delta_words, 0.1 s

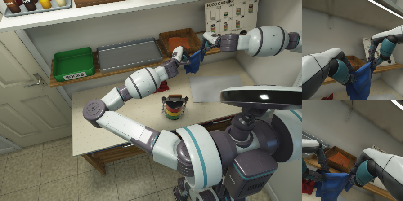R 311 720 915, -13 94 32, -17 -34 93, 0, tips 17 41 154, 30 57 153, 6 63 155. L 218 762 880, 62 67 41, 18 38 -91, 0, tips 20 -43 155, 25 -63 155, 5 -63 156. Base. Camera 2036, -2 81 58, 100 2 0

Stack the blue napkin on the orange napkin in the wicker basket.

R right 0t507533488i498486493m501491495 L right 6 down 10 tipaway 2 ccw 1 tipright 4t505468488i503520492m502512494 B500500500
